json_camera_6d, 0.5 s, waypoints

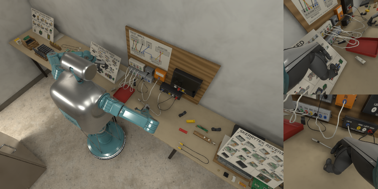R 13 138 1585, -36 22 91, 65 -64 41, 11, tips 18 28 106, 18 66 107, 6 44 74. L -379 -242 1614, 10 72 68, -91 34 -22, 10, tips 17 -29 106, 18 -65 108, 6 -43 74. Base. Camera 1418, 1 -54 -84
{"right": {"position": [0.013, 0.138, 1.585], "rotation": [-0.672, -0.735, -0.089, 0.647, -0.642, 0.412], "gripper": 0.011, "thumb": [0.018, 0.028, 0.106], "index": [0.018, 0.066, 0.107], "middle": [0.006, 0.044, 0.074]}, "left": {"position": [-0.379, -0.242, 1.614], "rotation": [0.391, 0.601, -0.697, -0.915, 0.339, -0.220], "gripper": 0.010, "thumb": [0.017, -0.029, 0.106], "index": [0.018, -0.065, 0.108], "middle": [0.006, -0.043, 0.074]}, "base": [0.000, 0.000, 0.000]}

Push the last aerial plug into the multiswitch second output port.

{"right": {"position": [-0.016, 0.099, 1.559], "rotation": [-0.672, -0.735, -0.090, 0.646, -0.641, 0.415], "gripper": 0.012, "thumb": [0.018, 0.028, 0.106], "index": [0.018, 0.065, 0.107], "middle": [0.006, 0.044, 0.075]}, "left": {"position": [-0.379, -0.242, 1.614], "rotation": [0.391, 0.601, -0.697, -0.915, 0.339, -0.220], "gripper": 0.011, "thumb": [0.017, -0.029, 0.106], "index": [0.017, -0.065, 0.107], "middle": [0.006, -0.044, 0.074]}, "base": [0.000, 0.000, 0.000]}
